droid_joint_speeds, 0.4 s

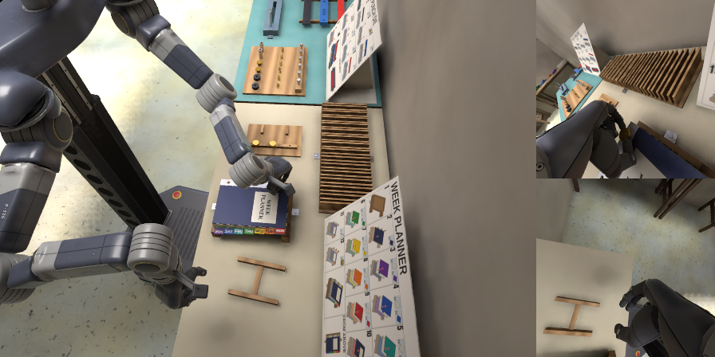R joints 73 74 -80 94 73 -102 128, 444 -364 186, 20 54 -82, -28 -77 -57, 29, tips 14 25 124, 23 68 126, 7 69 125, -10 40 66, -22 39 59. L joints -21 57 -47 44 6 -110 119, 541 -9 87, 1 0 -100, -30 -95 0, 8, tips 18 -31 106, 18 -64 107, 7 -44 71, -10 -41 63, -21 -39 57. Torso joints 628. Base. Camera 694 -528 956, -19 52 -84, 96 28 -5

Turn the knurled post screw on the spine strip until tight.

[-0.01, 0.00, 0.00, 0.00, 0.00, 0.00, 0.00, 0.70, 0.000, 0.000, 0.000, 0.000, 0.000, 0.000, 0.000, 0.000, 0.000, 0.000, 0.000, 0.000, 0.000, 0.000, 0.000, 0.35, -0.19, -0.36, 0.60, -0.02, 0.21, -0.60, 1.00, 0.001, -0.005, 0.000, 0.000, 0.004, 0.001, 0.000, 0.000, -0.010, 0.000, 0.000, -0.009, 0.000, 0.000, -0.006, 0.000, 0.000, 0.000, 0.000]
